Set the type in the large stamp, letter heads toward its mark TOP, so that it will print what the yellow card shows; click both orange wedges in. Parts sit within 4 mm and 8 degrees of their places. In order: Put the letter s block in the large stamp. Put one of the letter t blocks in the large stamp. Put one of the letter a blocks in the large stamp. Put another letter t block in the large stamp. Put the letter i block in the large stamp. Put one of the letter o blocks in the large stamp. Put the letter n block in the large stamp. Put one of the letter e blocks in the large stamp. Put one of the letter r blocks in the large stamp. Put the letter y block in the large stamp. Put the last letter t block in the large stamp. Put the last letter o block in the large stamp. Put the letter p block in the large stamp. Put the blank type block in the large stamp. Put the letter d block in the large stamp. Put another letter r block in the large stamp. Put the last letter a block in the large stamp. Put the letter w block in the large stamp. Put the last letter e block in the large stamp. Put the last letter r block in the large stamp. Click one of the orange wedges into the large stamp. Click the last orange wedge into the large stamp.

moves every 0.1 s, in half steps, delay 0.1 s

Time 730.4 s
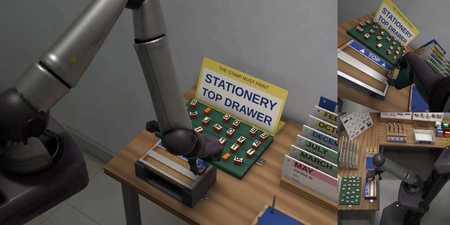C543 R515753476502600501559498581017t515524624i516568625m507544566r490542558l478541553e478625484

R561488538499514502500m500500505l501497504
R583494556499520502500m500500502r500500502l501498503
R601496566499526502500m499500502r500500502l501499503
R609504572500528500500r500500502
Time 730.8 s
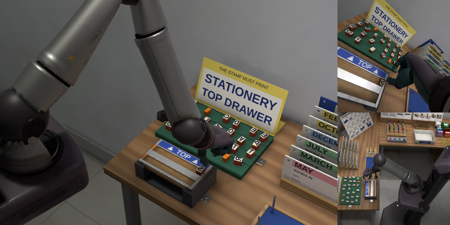C543 R523751482501600501564499577015t515525624i515568625m507543573r490541562l478539557e476623485

R615518574500530500500r500500502
R609536572498528499500r500500502l500500501
R599552565498526499500
R577552549500520500500
